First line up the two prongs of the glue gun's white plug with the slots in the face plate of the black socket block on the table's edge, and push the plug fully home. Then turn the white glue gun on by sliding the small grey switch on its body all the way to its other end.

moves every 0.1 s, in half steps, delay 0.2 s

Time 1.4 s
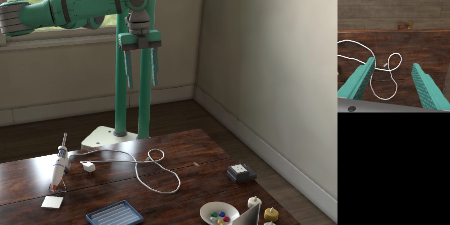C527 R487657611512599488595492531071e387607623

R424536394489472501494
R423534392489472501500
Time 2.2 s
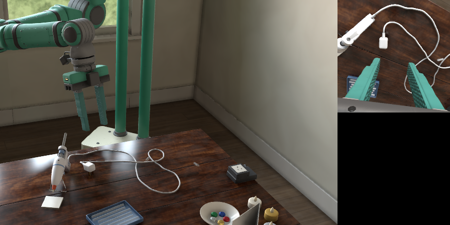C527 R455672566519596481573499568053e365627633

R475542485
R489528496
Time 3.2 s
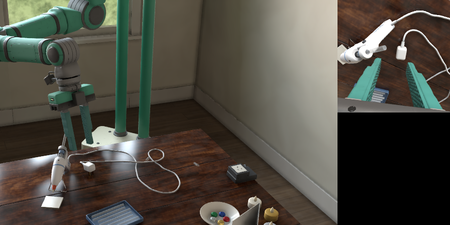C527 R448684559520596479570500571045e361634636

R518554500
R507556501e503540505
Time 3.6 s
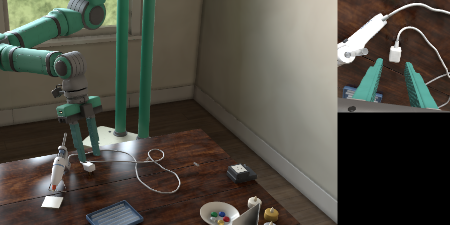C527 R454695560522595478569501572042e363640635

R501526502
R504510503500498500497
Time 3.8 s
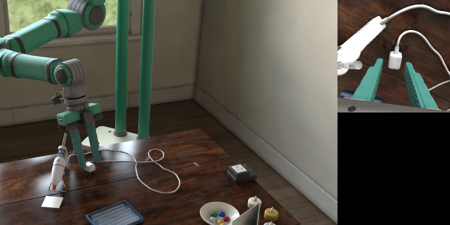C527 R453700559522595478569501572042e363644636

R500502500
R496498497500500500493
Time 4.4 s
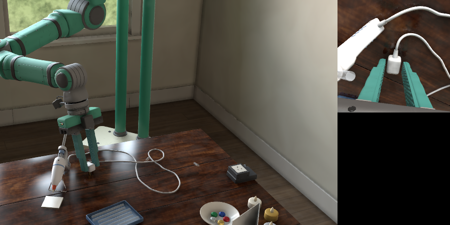C527 R454703560522595478569501573032e364646636

hold
R503500501
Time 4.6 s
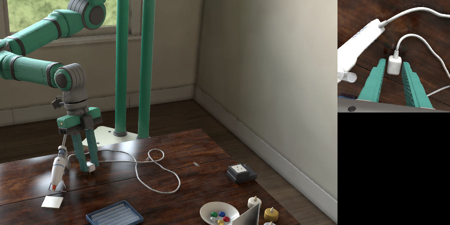C527 R453703560522595478569501573023e363646636

hold
hold
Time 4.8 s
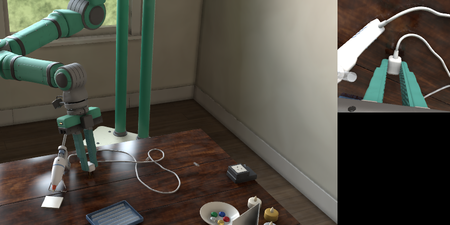C527 R453703559522595478569501572023e363646636

hold
R503478501
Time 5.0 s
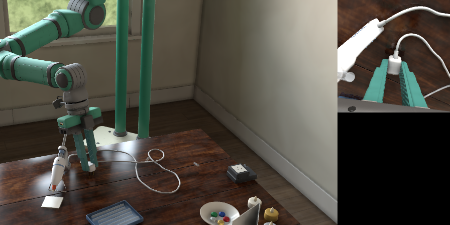C527 R454703560522595478569501572023e363646636

R504454500
R515432500
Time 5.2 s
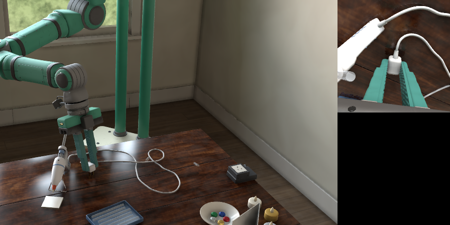C527 R454703560522595478569501572023e363646636

R529416502503502501500e522452476
R550404503503506501500e539444466
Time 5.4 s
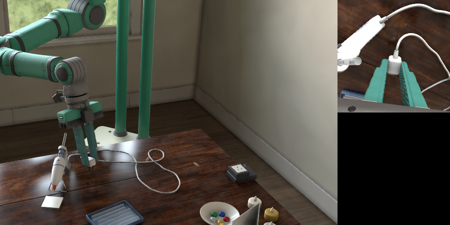C527 R454698560522595477569501572023e363643636

R568404504503506501500e556438458
R590426504504508503500e575444454
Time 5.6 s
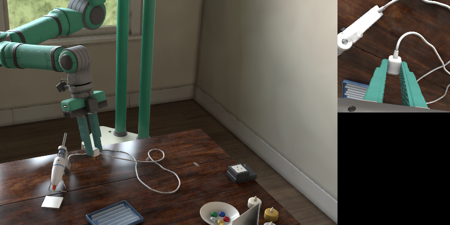C527 R458686560521595478570501571023e365638633

R608452505505512502500
R622474505505512502500
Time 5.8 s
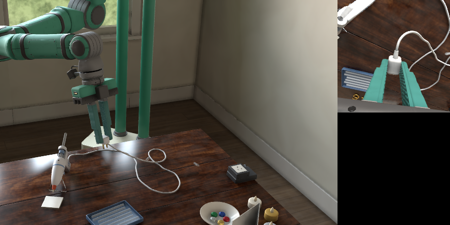C527 R467676560520596478572500569023e371631629

R627486507504510503500
R625492503504510503500
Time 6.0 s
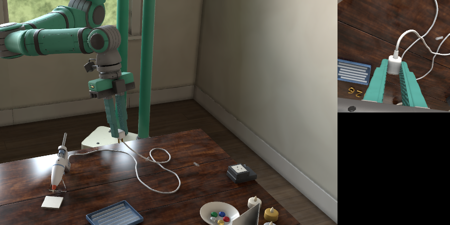C527 R479672561518596480575499566023e381626623

R623492504504512503500e617486472
R623494504503512501500
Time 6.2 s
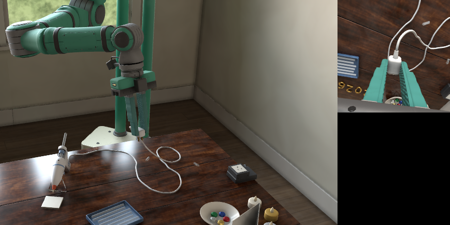C527 R494671562516597481578499563023e394623619

R623496504503512501500
R623496504503512501500
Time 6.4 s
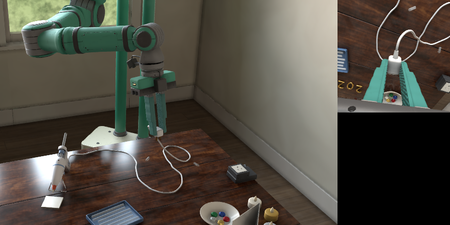C527 R507670562514597482580499559023e408621615

R626498505504510503500
R629500506502510504500
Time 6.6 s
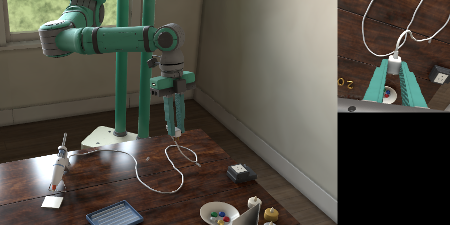C527 R521670563513598483583499555023e421619614

R629502506501512502500
R623502504501512502500
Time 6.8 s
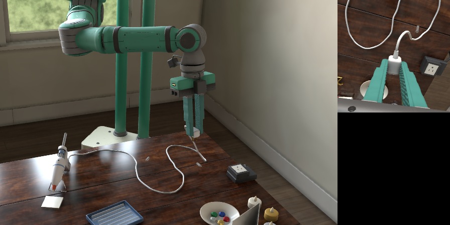C527 R535670563511598485585499552023e436617614

R616504503502510504500
R601514504501508502500
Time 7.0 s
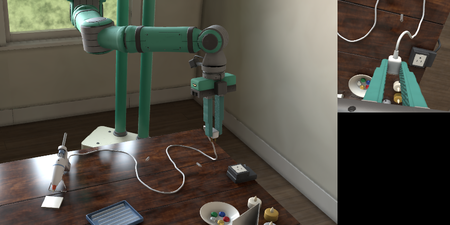C527 R548670564509599485588499548023e453616617

R576526502500508500500
R539534499
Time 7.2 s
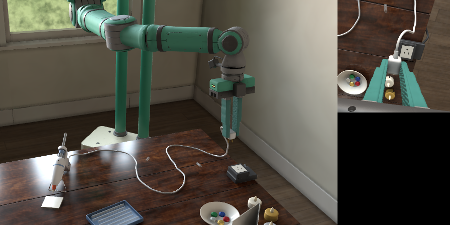C527 R561671565507599487589500545023e471615623

R513534499
R498520496
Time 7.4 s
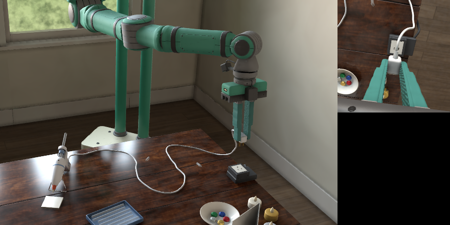C527 R567673565507599487590500543023e484615630

R500506500
hold
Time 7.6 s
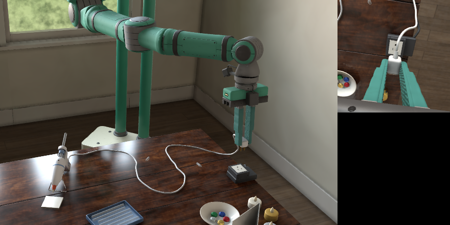C527 R568678565506599486591500542023e485617631

R501500502
R500504500
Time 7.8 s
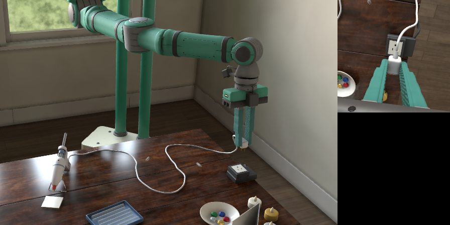C527 R568678565507599486591500542023e485617630

R500520500
R504538505
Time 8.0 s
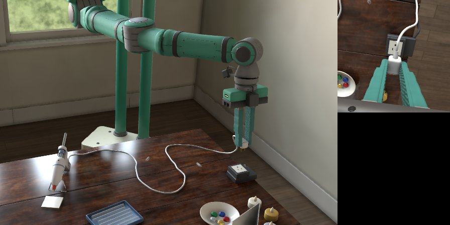C527 R568678564507599486591500542023e485618630

R499552498
R498554496
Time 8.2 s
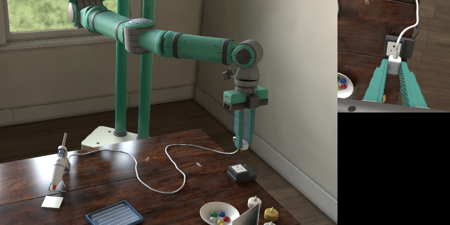C527 R569681566507599486590500543023e485619630

R497546495
R498536496
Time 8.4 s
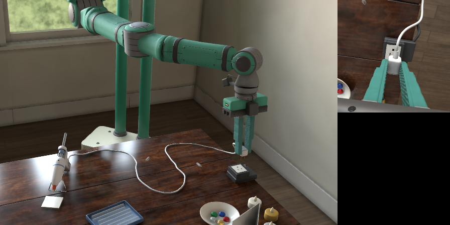C527 R569687565506599486591500542023e485621630

R499518498
hold
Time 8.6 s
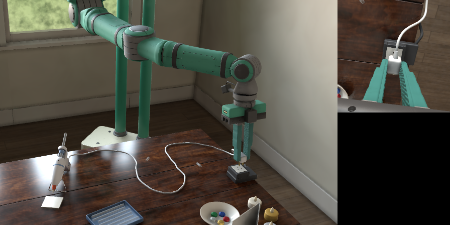C527 R569692565507599486591500542023e485624630

hold
R502500504
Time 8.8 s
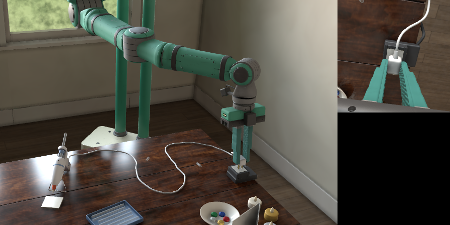C527 R569693565507599486591500542023e485626630

R502502504
R501506502
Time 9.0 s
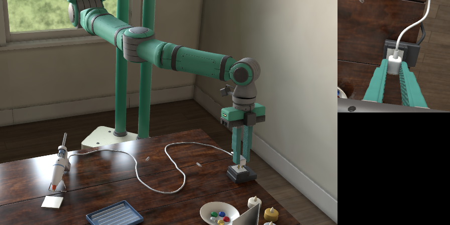C527 R569693565507599486591500542023e484626630

R500508500
R500510500
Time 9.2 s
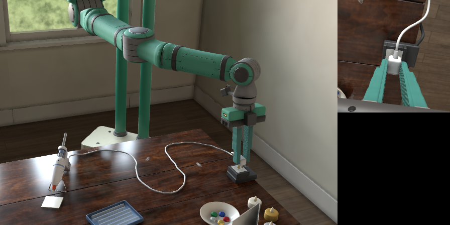C527 R569693565507599486591500542023e484626629

R500514500
R500518500
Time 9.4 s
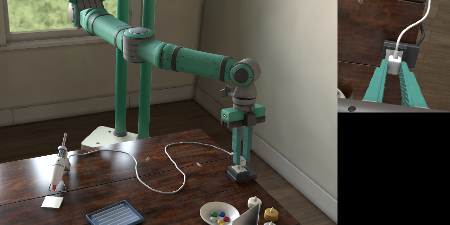C527 R569694565507599486591500542023e484626629

R500524500
R500528500
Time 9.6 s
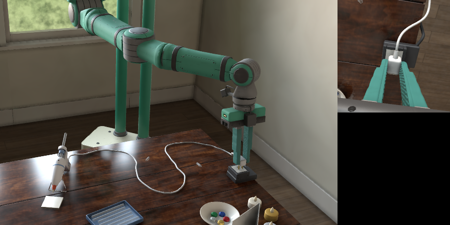C527 R569694565507599486591500542023e484626630

R500534500
R500538500
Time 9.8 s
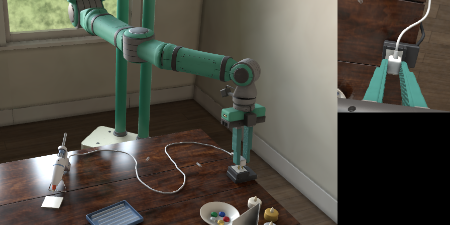C527 R569694565507599486591500542023e485626630

R500542500
R500548500
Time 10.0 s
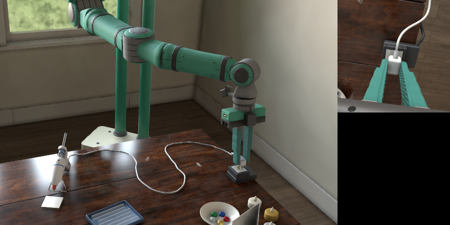C527 R569694565507599486591500542023e485626630

R500502500
hold
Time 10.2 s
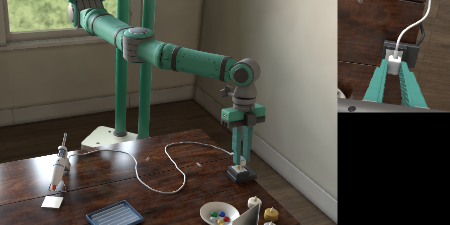C527 R569694565507599485591500542023e484626629

hold
hold
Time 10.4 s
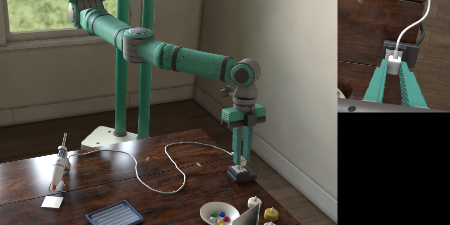C527 R569693565507599486591500542023e484626629

R500498500
R503498501
